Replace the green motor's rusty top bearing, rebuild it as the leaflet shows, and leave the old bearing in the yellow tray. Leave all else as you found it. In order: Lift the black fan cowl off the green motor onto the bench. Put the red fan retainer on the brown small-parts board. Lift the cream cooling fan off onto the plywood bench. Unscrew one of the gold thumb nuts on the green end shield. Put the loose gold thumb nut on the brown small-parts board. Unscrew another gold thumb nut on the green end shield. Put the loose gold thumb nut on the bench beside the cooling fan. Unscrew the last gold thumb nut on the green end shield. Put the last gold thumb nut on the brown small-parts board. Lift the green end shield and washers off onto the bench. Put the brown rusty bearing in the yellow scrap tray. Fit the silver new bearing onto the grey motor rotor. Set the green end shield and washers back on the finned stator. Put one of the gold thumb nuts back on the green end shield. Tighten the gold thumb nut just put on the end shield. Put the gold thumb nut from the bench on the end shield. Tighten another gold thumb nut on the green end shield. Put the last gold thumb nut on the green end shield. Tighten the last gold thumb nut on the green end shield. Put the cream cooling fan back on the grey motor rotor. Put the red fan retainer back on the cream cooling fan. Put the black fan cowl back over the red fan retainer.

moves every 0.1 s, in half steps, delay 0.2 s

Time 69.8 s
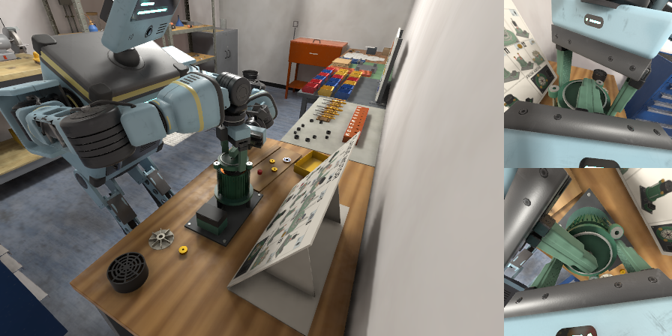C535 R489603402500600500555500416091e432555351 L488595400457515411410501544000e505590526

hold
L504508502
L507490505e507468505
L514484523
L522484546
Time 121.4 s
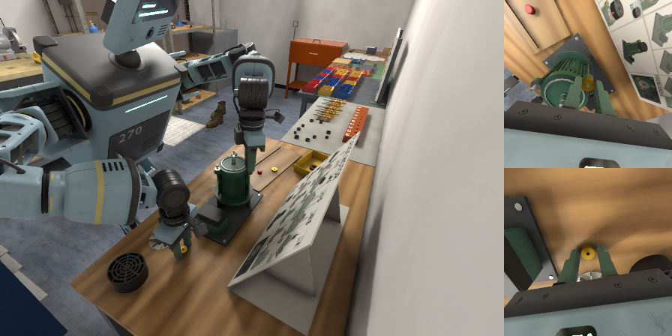C535 R457644352500600500462500407031e393561321 L502603396500600500524500403022e496546473

L500500500498606499500
L500500500498610499500
L500500500498610499500
L500500500496610498500
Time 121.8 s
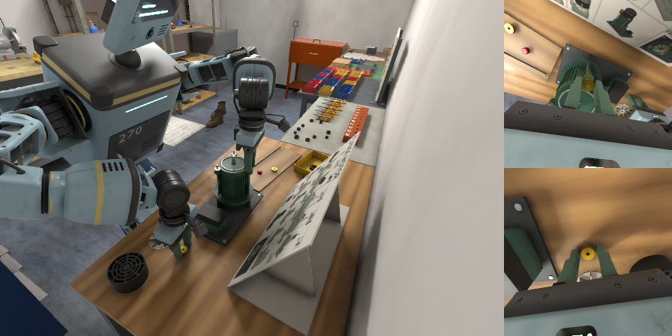C535 R457644352500600500462500407031e393561321 L502603396499600501459500409022e497549473

L500500500496610498500
L500500500498604499500
L500500500500500500500
hold
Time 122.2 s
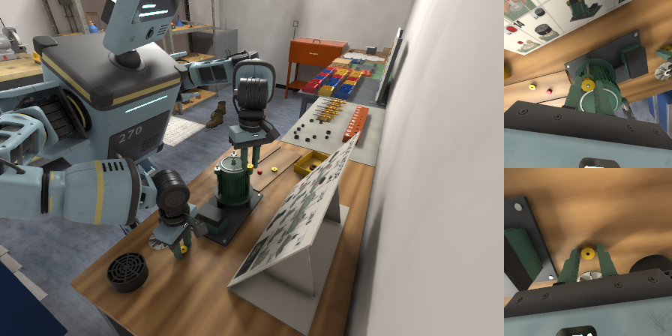C535 R457644352500600500462500407031e393561321 L502603396500600501405500468022e498552473

hold
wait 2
L500500500500502500500
L500500500500518500500
L500500500500534500500
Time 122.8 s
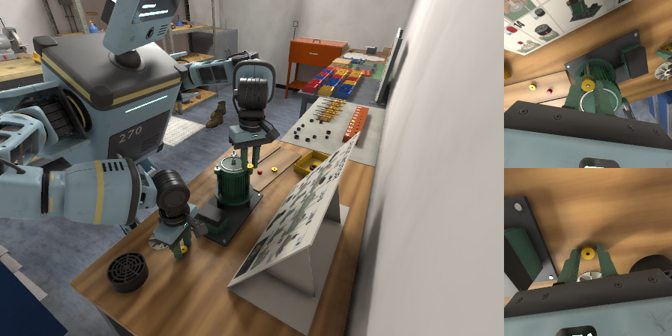C535 R457644352500600500462500407031e393561321 L502603396500600500409500459022e498552473

L500500500500528500500
hold
hold
R500500500500500500486 L500500500500502500510
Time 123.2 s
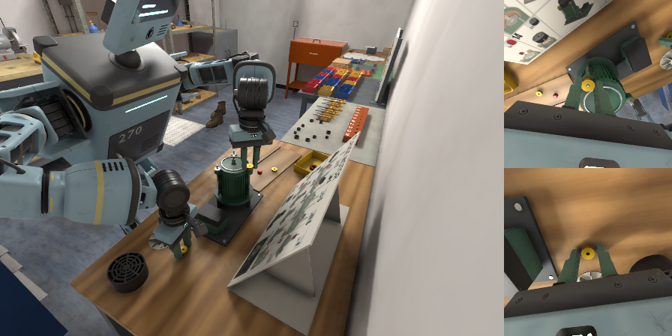C535 R457644352500600500462500407031e393561321 L502603396500600501403500474022e498553473

hold
L500500500500500500500
hold
R500498500 L500496500
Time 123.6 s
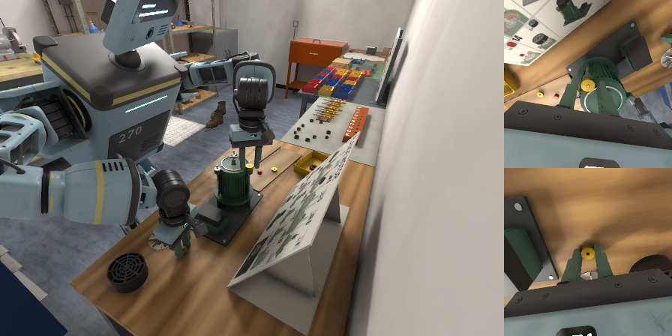C535 R457644352500600500462500407022e393561321 L502603396500600501403500475032e498553473

R500482500500500500494 L500480500
R500462500 L501462503
R499430502500498500500 L506444511500492500500
R499400502500494500500 L515438528500482500500
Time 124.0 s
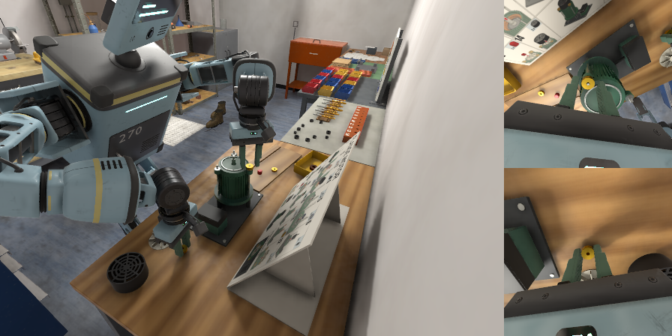C535 R458641352500600500462500407022e393560321 L502600396500600501403500475032e498552473

R500378500500488500500e480446507 L530456558500468500500
R499372502499484502500e483444510 L546484588500456500500e529484586
R502370510499482502500e490448513 L555498607500450500500e531488604
R508372518502482501500e503448519 L559500613500450500500
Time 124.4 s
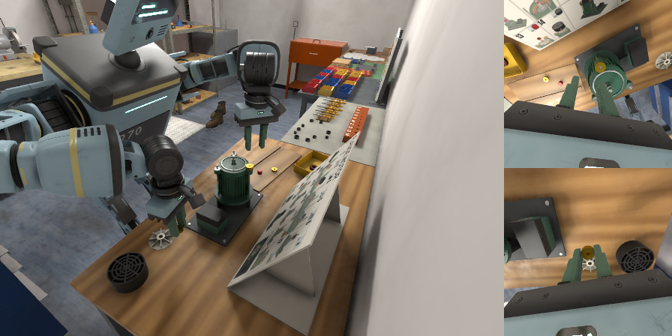C535 R457619352501600500468500405022e389552321 L507590405500600501409500458032e499546479

R520392545502480501500 L557514613502450501500
R536418575500480500500 L555528607500448500500
R549454601499482502500e577462549 L551556597499448502500
R557482614500482500500e587470558 L544582581499450502500
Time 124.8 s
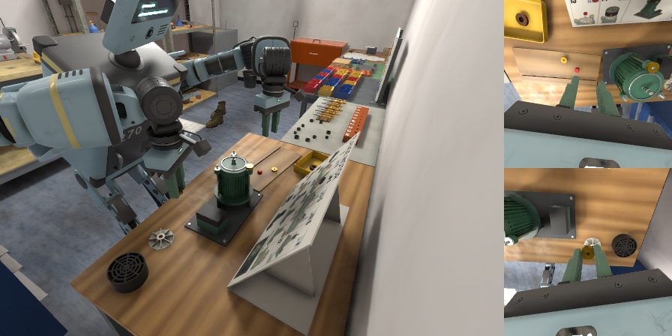C535 R461593359501600500482500402022e390541325 L519591430500600500432500427032e505545502

R558498617500482500500e589480563 L529606555502450501500
R554504611500482500500e584488565 L516616530502450501500
R540520586501484498500e565502551 L507622514500454500500
R528538557501486498500e544514529 L502616505500460500500
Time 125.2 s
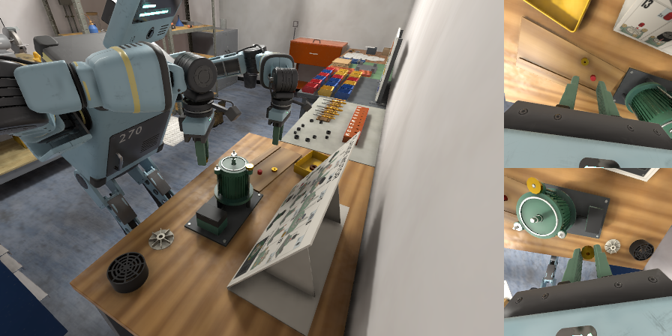C535 R473589384500600499496499400022e408534338 L527611445500600500465500406032e507554519

R515544528e524518510 L500592500501476498500
R503540508e511516500 L499562497501492498500
R498524499e503510497 L498532499500498500500
L500508500
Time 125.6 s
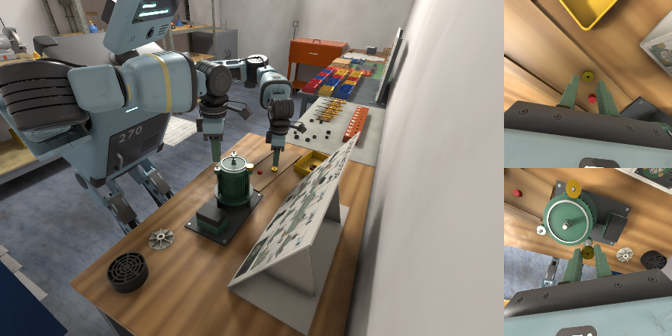C535 R478597394500600500504500400022e419536346 L528633446500600500488500401032e508563520

L500500500
hold
R501502498
R501510498
R500520500502500501500
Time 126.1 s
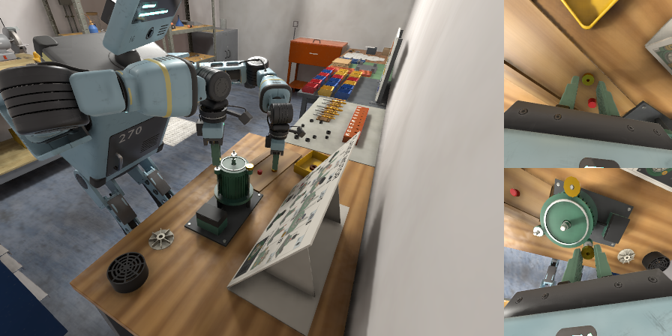C535 R478598394501600500504500400022e419537345 L528636446500600500489500401032e509565520

R500524500
R500520500501508503500
R500512500499546502500
R501506498500588500500e496480509
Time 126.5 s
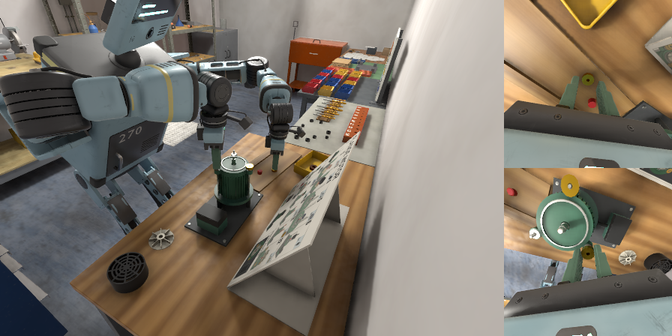C535 R478602394500600501504500400022e420539345 L528636446500600500489500401032e509565520

R501506498500606500500
R500506500500602500500
R500504500500564500500e498482510
R502504501500524500500
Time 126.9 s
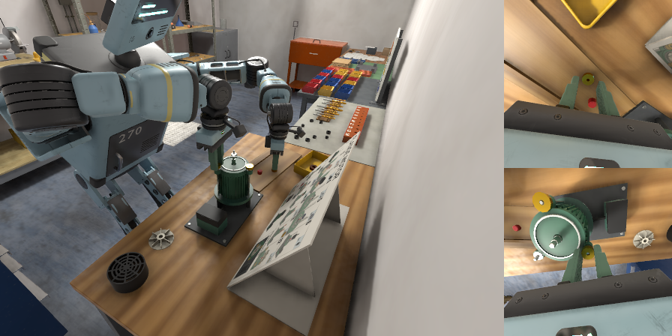C535 R478603394500600501452501412022e419536346 L527636446500600500489500401032e509566520

hold
hold
R500500500
hold
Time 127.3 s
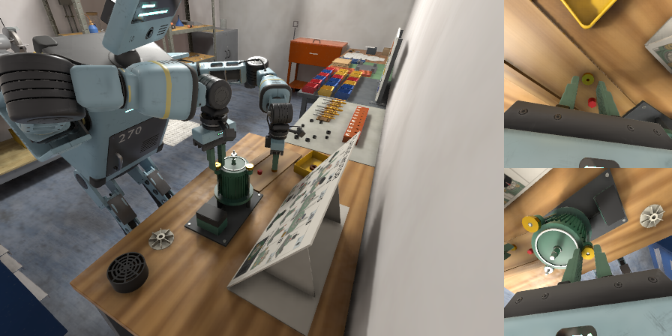C535 R478603394500600501429501429022e419534347 L527636446500600500489500401032e509565520

hold
hold
R502500501500500500510
hold
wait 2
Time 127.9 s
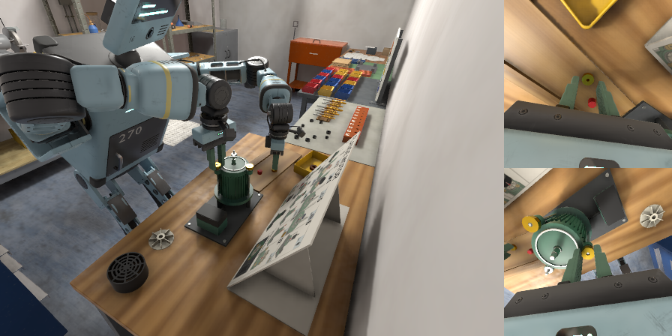C535 R478603394500600501429500429022e419534347 L528636446500600500489500401032e509565520

R500502494 L500504500500494500500
R504502480 L500514500500480500500
R505504467 L500524500500472500500
R499502467 L500524500
